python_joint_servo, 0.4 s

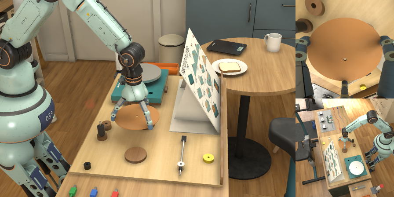R joints 12 32 99 1 43 -28, 499 -112 95, 0 -1 -100, 97 25 0, 142, tips 0 -87 143, 77 45 142, -78 45 142. Torso joints 301. Base. Camera 760 -1206 869, -16 83 -53, 99 16 -5
arm.servo_j([0.215, 0.561, 1.721, 0.025, 0.751, -0.487])
arm.gripper.move(0.142)
arm.move_thumb(0.000, -0.087, 0.143)
arm.move_index(0.077, 0.045, 0.142)
arm.move_middle(-0.078, 0.045, 0.142)
torso.move(0.301)
base.move(0.000, 0.000, 0.000)

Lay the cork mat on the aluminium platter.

arm.servo_j([0.030, 0.475, 1.798, 0.003, 0.763, -0.289])
arm.move_thumb(0.000, -0.082, 0.145)
arm.move_index(0.071, 0.041, 0.146)
arm.move_middle(-0.071, 0.041, 0.145)
